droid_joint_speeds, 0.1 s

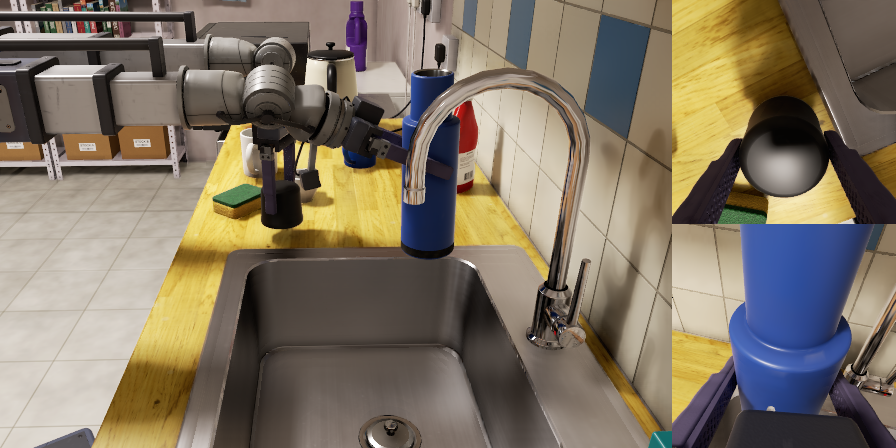R joints 32 62 62 23 -27 -25, 698 -524 1124, 85 -32 -42, -35 -93 0, 72. L joints -35 146 149 0 -90 163, 616 -235 985, 0 0 -100, -79 -61 0, 71. Torso joints 734. Camera 158 -1110 1405, 49 75 -43, 84 -55 0

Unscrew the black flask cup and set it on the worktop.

[0.00, 0.003, 0.003, 0.01, 0.00, -0.01, 0.21, 0.00, 0.000, 0.000, 0.00, 0.00, 0.00, 0.23, -0.091]
